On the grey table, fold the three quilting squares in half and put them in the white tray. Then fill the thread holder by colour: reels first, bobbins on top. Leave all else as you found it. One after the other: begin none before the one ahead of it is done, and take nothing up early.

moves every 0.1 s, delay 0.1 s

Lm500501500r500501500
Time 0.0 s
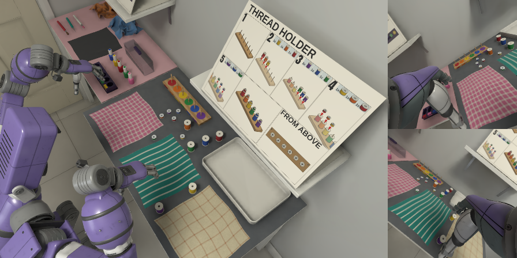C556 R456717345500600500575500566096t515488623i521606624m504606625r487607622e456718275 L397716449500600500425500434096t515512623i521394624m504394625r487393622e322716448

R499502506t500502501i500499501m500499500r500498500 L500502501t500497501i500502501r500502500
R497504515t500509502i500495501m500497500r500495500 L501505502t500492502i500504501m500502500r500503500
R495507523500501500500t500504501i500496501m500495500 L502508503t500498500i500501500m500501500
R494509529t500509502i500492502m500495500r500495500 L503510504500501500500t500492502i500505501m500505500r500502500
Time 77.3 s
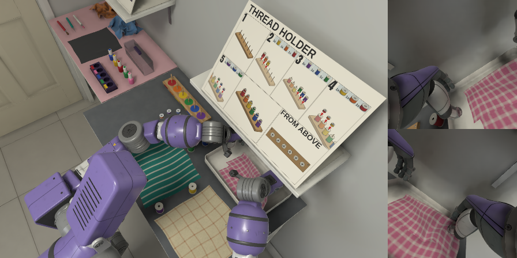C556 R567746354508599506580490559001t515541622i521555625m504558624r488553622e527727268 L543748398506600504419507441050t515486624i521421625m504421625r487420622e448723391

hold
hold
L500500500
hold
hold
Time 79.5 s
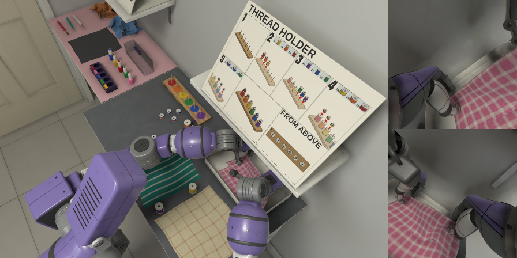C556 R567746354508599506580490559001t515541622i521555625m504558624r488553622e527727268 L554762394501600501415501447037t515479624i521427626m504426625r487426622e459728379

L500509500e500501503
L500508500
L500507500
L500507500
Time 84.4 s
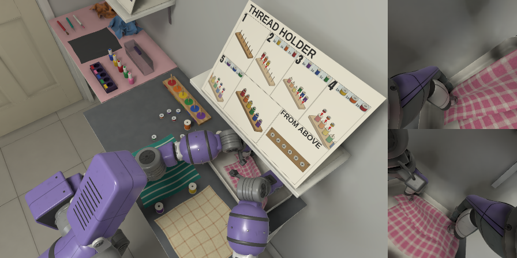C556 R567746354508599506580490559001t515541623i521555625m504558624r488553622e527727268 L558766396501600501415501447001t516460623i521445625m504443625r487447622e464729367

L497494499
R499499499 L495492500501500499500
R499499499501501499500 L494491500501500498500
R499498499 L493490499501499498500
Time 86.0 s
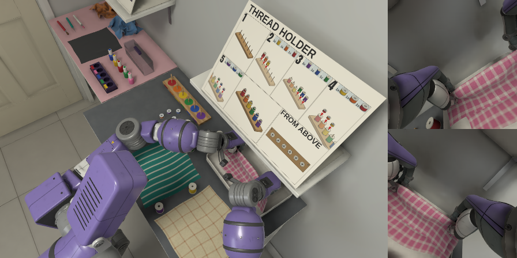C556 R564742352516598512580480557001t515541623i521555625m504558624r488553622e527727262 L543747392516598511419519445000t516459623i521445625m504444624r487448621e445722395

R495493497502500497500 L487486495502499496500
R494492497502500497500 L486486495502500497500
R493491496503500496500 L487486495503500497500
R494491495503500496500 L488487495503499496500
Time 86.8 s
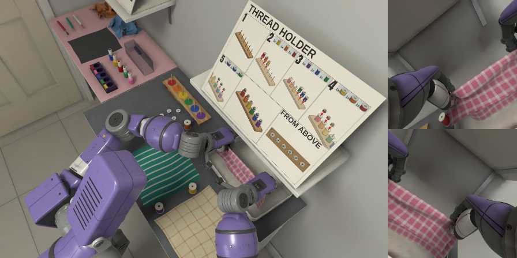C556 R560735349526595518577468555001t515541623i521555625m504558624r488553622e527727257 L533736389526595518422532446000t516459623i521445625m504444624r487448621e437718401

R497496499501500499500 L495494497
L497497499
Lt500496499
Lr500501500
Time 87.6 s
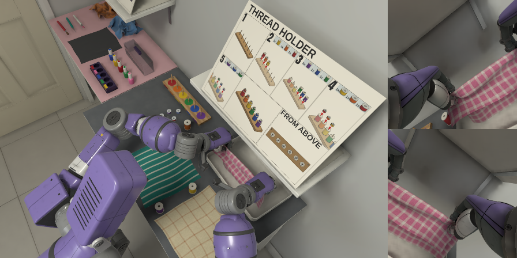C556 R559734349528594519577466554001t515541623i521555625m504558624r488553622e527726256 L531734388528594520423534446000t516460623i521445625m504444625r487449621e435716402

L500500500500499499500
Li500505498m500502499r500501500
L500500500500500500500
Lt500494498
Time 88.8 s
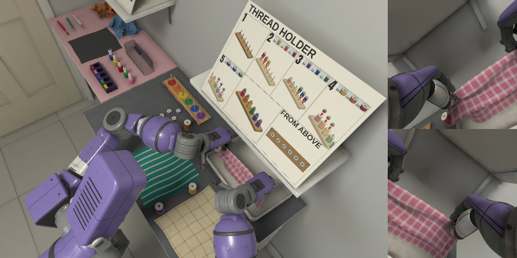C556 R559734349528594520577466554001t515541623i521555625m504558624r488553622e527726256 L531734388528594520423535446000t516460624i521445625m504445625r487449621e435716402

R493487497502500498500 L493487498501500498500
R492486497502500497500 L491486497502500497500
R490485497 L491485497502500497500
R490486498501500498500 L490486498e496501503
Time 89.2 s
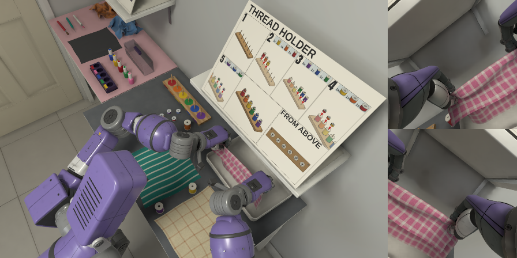C556 R556728348531592522575461553001t515541623i521555625m504558624r488553622e526724254 L528728387531592522424538447000t516460624i521445625m504445625r487449621e433714402

R490489499 L490489500501500499500e498504503
R489491501 L490492501
R487492503 L488492503
R484492506500501500500 L484492506
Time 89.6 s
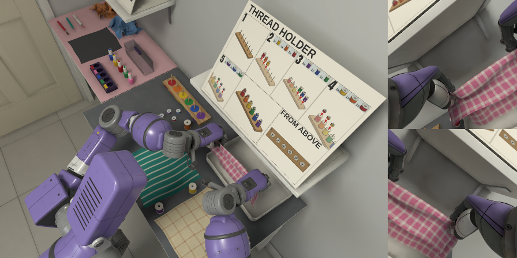C556 R552723347533591523575460553001t515541623i521555625m504558624r488553622e526722255 L524723386533591523425541448000t516460624i521445625m504445625r487449621e431715404

R481493509 L481494510
R478493512 L479494512
R477494513 L478494513
R477495513 L478494514500501501500
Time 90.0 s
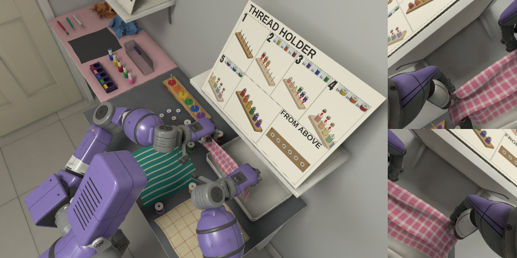C556 R544720351533591523575459552001t515541623i521555625m504558624r488553622e525719260 L517720390534591524425541448000t516460624i521445625m504445625r487449621e424714407

R478495513500501500500 L479495514e477501510
R480496513e496489516 L480496514e478502510
R482497512 L482497513e483505508
R485497510 L486497510e488508507
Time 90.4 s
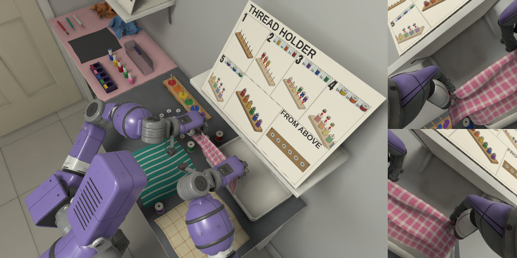C556 R535718355534591523575459552001t515541623i521555625m504558624r488553622e524715267 L508718395533591523425541449000t516460624i521445625m504445625r487449621e415715411

R489500508 L490499507500501500500e494510505
R494500504 L494499504e496506503
L498500502
hold
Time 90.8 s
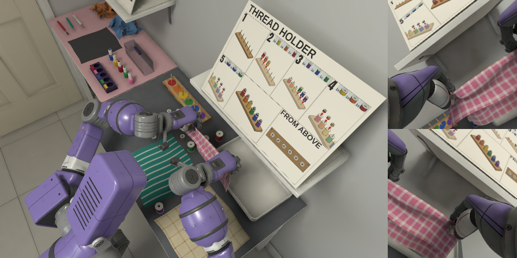C556 R530717359534591523575459552001t515541623i521555625m504558624r488553622e523713272 L503717399534591523424541449000t516460624i521445625m504445625r487449621e412718413

hold
hold
hold
hold
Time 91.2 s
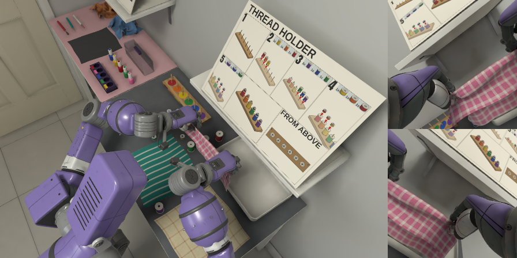C556 R529717359534591523575459552001t515541623i521555625m504558624r488553622e523713271 L503717399534591523424541449000t516460624i521445625m504445625r487449621e412718413

hold
hold
hold
hold
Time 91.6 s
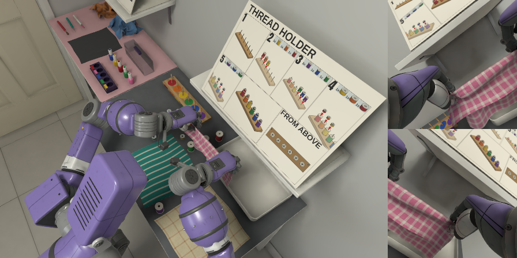C556 R530717359534591523575459552001t515541623i521555625m504558624r488553622e523713271 L503717399534591523424541449000t516460624i521445625m504445625r487449621e412718413

hold
hold
hold
hold
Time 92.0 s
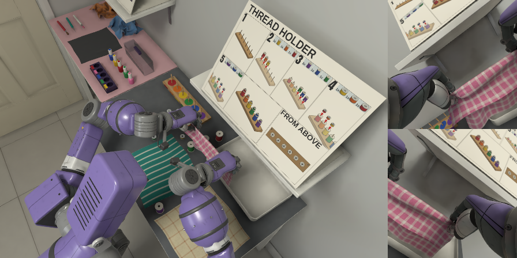C556 R530717359534591523575459552001t515541623i521555625m504558624r488553622e523713271 L503717399534591523424541449000t516460624i521445625m504445625r487449621e412718413

hold
hold
hold
hold
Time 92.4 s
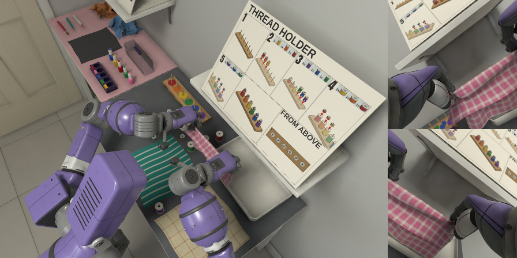C556 R530717359534591523575459552001t515541623i521555625m504558624r488553622e523713271 L503717399534591523424541449000t516460624i521445625m504445625r487449621e412718413

hold
hold
hold
hold
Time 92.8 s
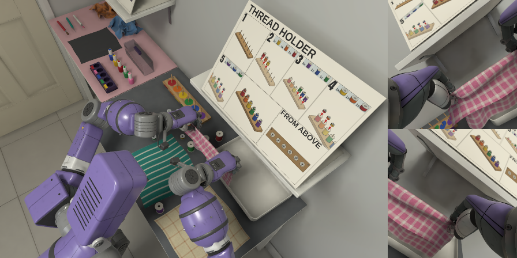C556 R530717359534591523575459552001t515541623i521555625m504558624r488553622e523713271 L503717399534591523424541449000t516460624i521445625m504445625r487449621e412718413

hold
hold
R499499501 L499500500
R497499502500500501500 L498500499499500501500
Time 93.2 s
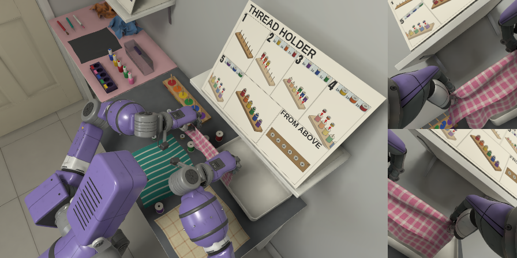C556 R530717359534591523575459552001t515541623i521555625m504558624r488553622e523713271 L503717399534591523424541449000t516460624i521445625m504445625r487449621e412718413

R496499502499500502500 L497499499
R496500501 L497499499499500502500
R496500501499500501500
R496500501499500501500 L498500499499500501500
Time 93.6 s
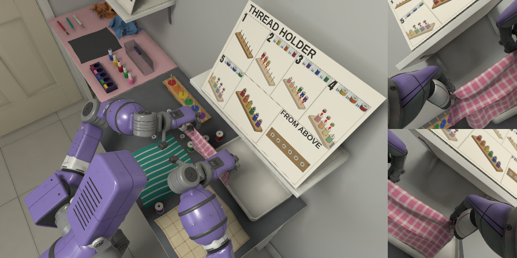C556 R528717360532592522576461552001t515541623i521555625m504558624r488553622e523712273 L502717399532592522423539449000t516460624i521445625m504444625r487449621e412718413

R498499501
hold
hold
hold
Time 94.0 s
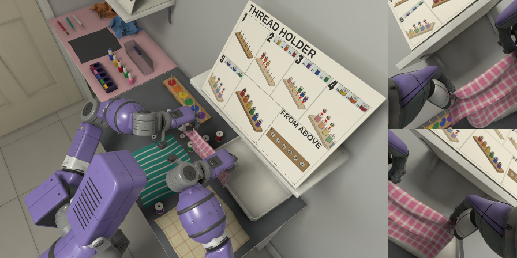C556 R527717360531593521577462552001t515541623i521555625m504558624r488553622e523711274 L501717399531593521423538448000t516460624i521445625m504444625r487449621e411718413

hold
B499501500
B498505500
B495510501
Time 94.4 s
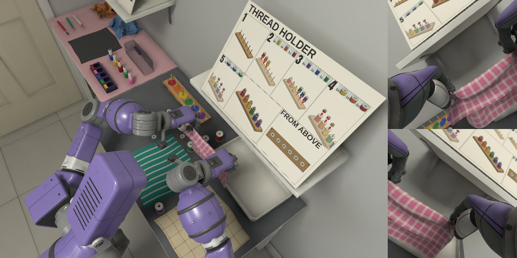C556 R527717360531593521577462552001t515541623i521555625m504558624r488553622e522711274 L501717399531593521423538448000t516460624i521445625m504444625r487449621e411718413

B493515501
B491518501
B489523501
B487526502
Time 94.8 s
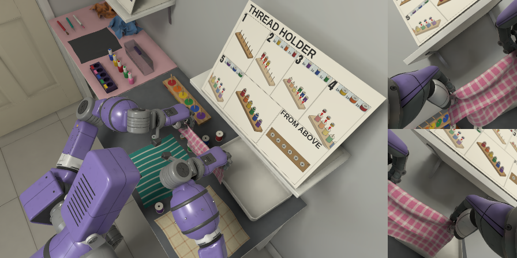C556 R521717363531593521576462552001t515541623i521555625m504558624r488553622e517711277 L495717401531593521423538448000t516460624i521445625m504444625r487449621e406718416

B486529502
B485532502
B484534502
B483536502
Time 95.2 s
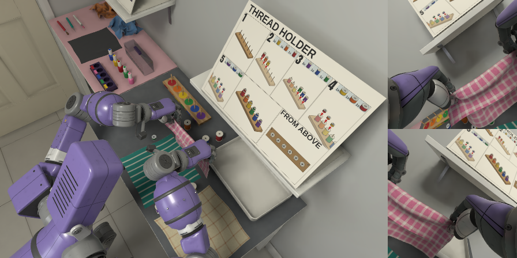C556 R509717370531593521576462553001t515541623i521555625m504558624r488553622e505711283 L482717408531593521424538448000t516460624i521445625m504444625r487449621e393718422

B482538502
B481539502
B481539503
B481538503
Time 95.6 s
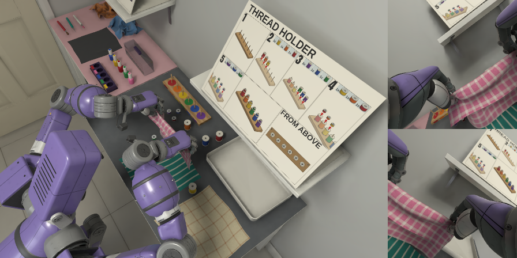C556 R492717379531593521576462553001t515541623i521555625m504558624r488553622e489711292 L466717417531593522424538447000t516460624i521445625m504444625r487449621e376718430

B482536502
L501500500 B483536502
B484534502
B485531502
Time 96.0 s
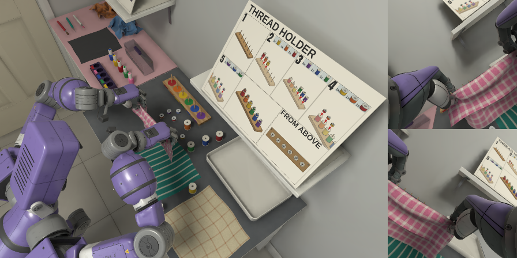C556 R476717387531593522575462554001t515541623i521555625m504558624r488553622e473711300 L449717425531593522424538447000t516460624i521445625m504444625r487449621e359718437

B486528502
B488524502
B490520501
B492517501
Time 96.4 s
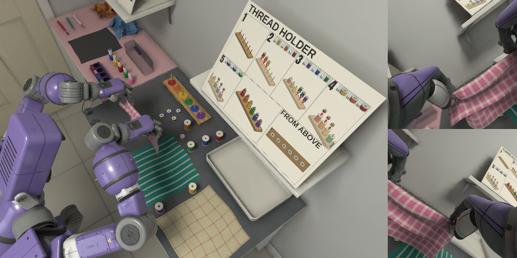C556 R463717393531593522575462554001t515541623i521555625m504558624r488553622e461711307 L436717431531593522425538446000t516460624i521445625m504444625r487449621e346718443

B495512501
B497508500
hold
hold
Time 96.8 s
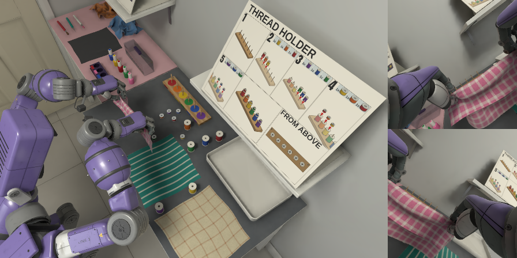C556 R457717396531593522575462554001t515541623i521555625m504558624r488553622e455711310 L430717434531593522425538446000t516460624i521445625m504444625r487449621e340718446

hold
hold
hold
hold
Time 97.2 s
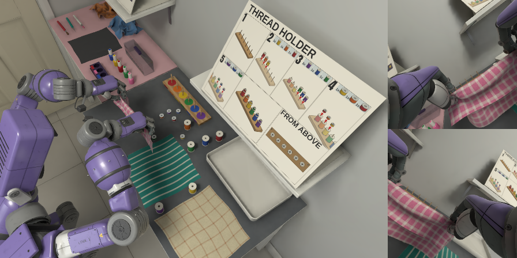C556 R458717396531593522575462554001t515541623i521555625m504558624r488553622e455711310 L430717434531593522425538446000t516460624i521445625m504444625r487449621e340718446

hold
hold
hold
hold
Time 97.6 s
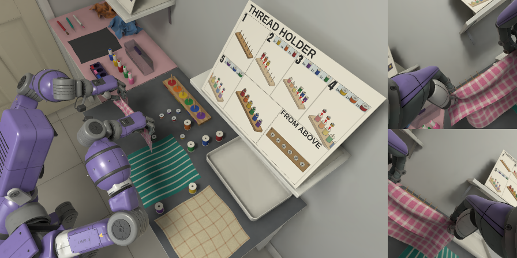C556 R458717396531593522575462554001t515541623i521555625m504558624r488553622e455711310 L430717434531593522425538446000t516460624i521445625m504444625r487449621e340718446

hold
hold
hold
hold
R501501507 L501501507
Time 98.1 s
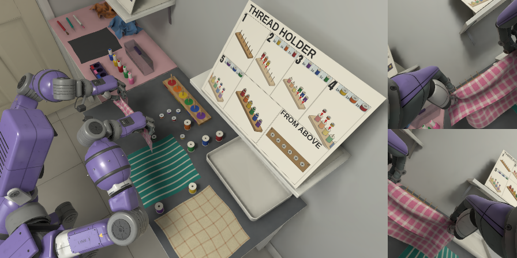C556 R458717396531593522575462554001t515541623i521555625m504558624r488553622e455711310 L430717434531593522425538446000t516460624i521445625m504444625r487449621e340718446

R501501515499500501500 L501502515499500501500
R501503522 L501503523
R501503525499500501500 L501503525499500501500
R502504527499500501500 L501503527499500501500
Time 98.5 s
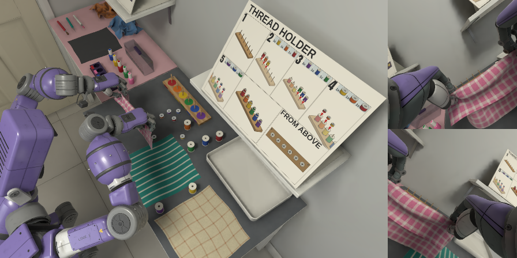C556 R458717402530593521575464555001t515541623i521555625m504558624r488553622e454711314 L431718440530593521424537446000t516460624i521445625m504444625r487449621e339719447

R502504529499500501500 L501504529499500501500
R502506531499500502500 L501506532499499502500
R502507533 L501506534499499502500
R502507533500500502500 L501507534499500502500
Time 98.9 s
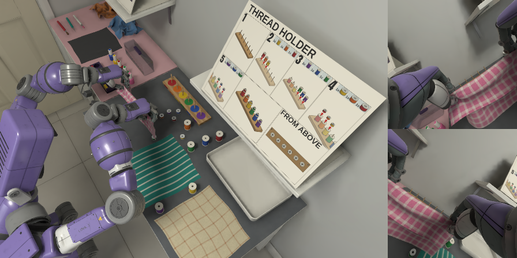C556 R458719414527594519576467555001t515541623i521555625m504558624r488553622e451711325 L431720452527594520424534445000t516460624i521445625m504444625r487449621e337722448

R501507533499499502500 L501507533499500502500e496502502
R501508532499499502500 L501507532499500502500
R501508530499500501500 L500507531499500501500
R500508528499500501500 L500509529499500501500
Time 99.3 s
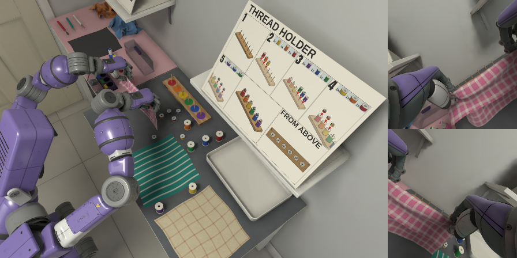C556 R459723428524596517577470556001t515541623i521555625m504558624r488553622e446711337 L431723466524595518423530444000t516460624i521445625m504444625r487449621e336723448

R500508526499500502500 L500509526499499502500
R500509523499500502500 L500509523498500502500
R500509520499500502500 L500509519499500502500
R499509514 L499509514499500502500
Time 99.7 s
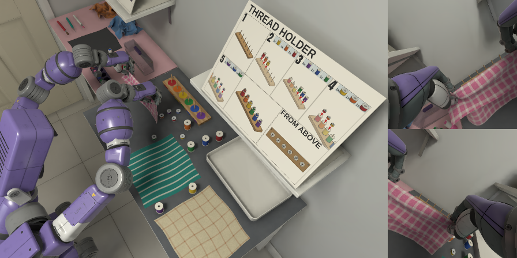C556 R459726439521597515578474557001t515541623i521555624m504558624r488553622e439712347 L431726477522596515422527443000t516460624i521445625m504444625r487449621e337725449

R498509510500500501500 L498509510
R497510506499500501500 L497510506499499501500
R497511503499500501500 L496511503
R496512500 L496512500499500501500
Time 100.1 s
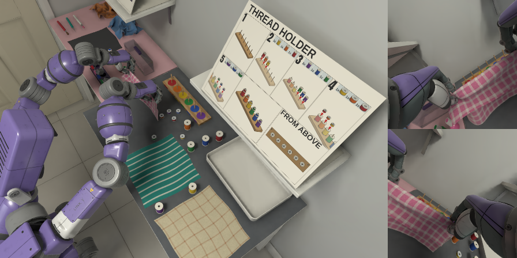C556 R458730444519597514579476557001t515541623i521555624m504558624r488553622e436714351 L430730482520597514422524443000t516460624i521445625m504444625r487449621e337726449

R496513498500500501500 L496513499499500502500
R495513498499500502500 L495513498
R495513497 L494513497499500502500
R493511496498500502500 L493511497
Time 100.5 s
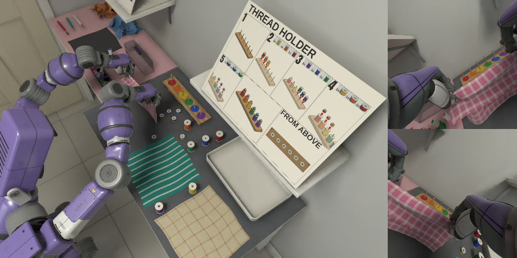C556 R456736443518598513579478557001t515541623i521555624m504558624r488553622e437716351 L428736482518598513421522442000t516460624i521445625m504444625r487449621e335729450

R493510495498500503500 L493510496498500502500
R491510495498500503500 L492510494497500503500
R490511493498500503500 L490510493497500504500e492499501
R489509492497500504500 L488509492497500504500
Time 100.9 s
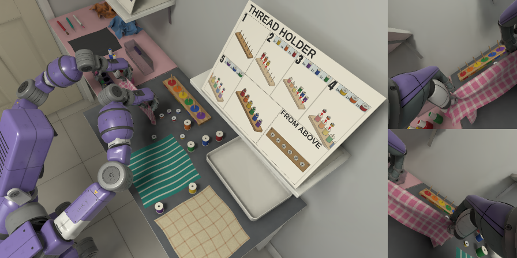C556 R453741441514598511580482558001t515541623i521555624m504558624r488553622e439718350 L425741480514598510421518442000t516460624i521445625m504444625r487449621e332731450

R488509491497500504500 L487509491497500504500
R487509491497500504500 L488510490497501504500
R487509491497500504500 L488509491497500504500
R488509491497500504500 L488508491497500504500
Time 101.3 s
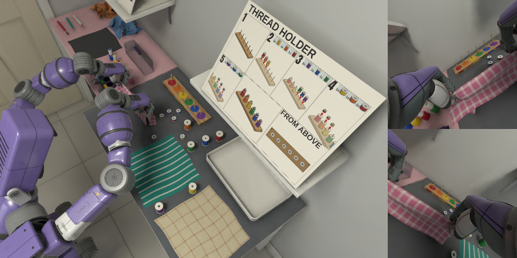C556 R448745438509599507580489559001t515541623i521555624m504558624r488553622e441720348 L420745476509599506420511442000t516460624i521445625m504444625r487449621e328732451

R489509491497500505500 L488509491497500504500
R491509492497500504500 L490509493497500504500
R492508494497500503500 L492508494497500504500
R494508496497500503500 L495508495498500503500
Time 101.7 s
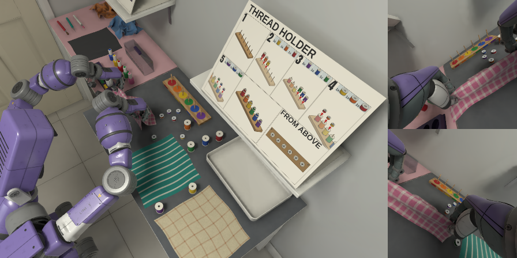C556 R443748434503600503581496559001t515541623i521555624m504558624r488553622e442721347 L415748472503600502419504441000t516460624i521445625m504444625r487449621e325733451

R496508498498500503500 L497509497498500502500
R498509499499500502500 L499509500499500502500
R500509500499500501500 L500509501499500502500
R502509501499500501500 L502509501
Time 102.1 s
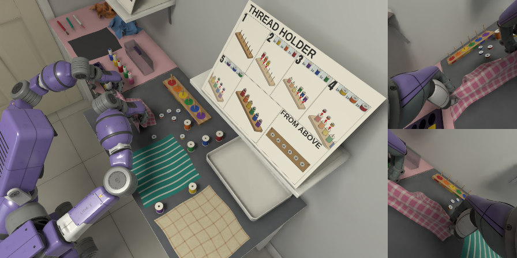C556 R441752432500600500581500559001t515541623i521555624m504558624r488553622e442723347 L413752471500600500419500441000t516460624i521445625m504444625r487449621e325734451

R503509502499500502500 L502510501499500501500
R503509502 L503509502499500501500
R503508502 L503508502499500501500
R502507502 L503506502
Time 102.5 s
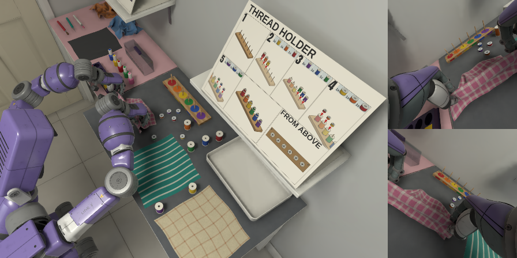C556 R442756433498600498581503559001t515541623i521555624m504558624r488553622e443725348 L414756471498600498419497441000t516460624i521445625m504444625r487449621e325735451

R502505501 L502504501
hold
L501501500
hold
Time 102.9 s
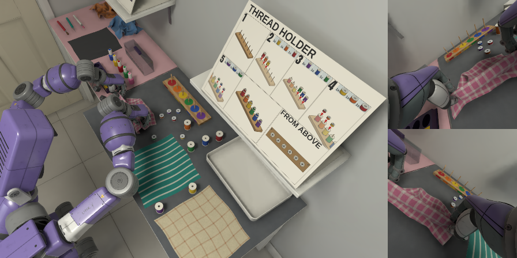C556 R443758433498600498581503559001t515541623i521555624m504558624r488553622e443726348 L415758472498600498419497441000t516460624i522445625m504444625r487449621e326736451

L500500500
hold
R500500501 L500500500
R502502501 L501502501
R503503502 L503504502
R504505502499500501500 L504505503
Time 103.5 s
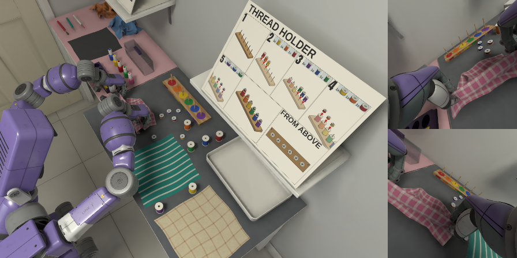C556 R443758434498600498581503559001t515541623i521555624m504558624r488553622e443726348 L415758472498600498419497441000t516460624i521445625m504444625r487449621e326736451

R504506503 L504506503
R504507503500500500500 L504506503
R504507503 L504506503
R504507503 L504507503e502499500
